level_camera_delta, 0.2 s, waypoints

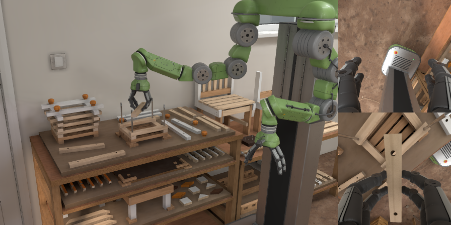R -143 538 1633, -4 100 1, 98 4 -21, 22, tips 19 -19 146, 18 19 146, -18 19 146, -18 -19 146. L 399 660 1257, 0 100 0, -77 0 64, 126, tips 18 74 147, 18 -74 147, -18 -74 147, -18 74 147. Base. Camera 770, 0 33 95, 100 -1 0

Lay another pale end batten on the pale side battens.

R475487508500482501485t500519492i500473487m500472487r500529486 L500500500500500500500 B500500500
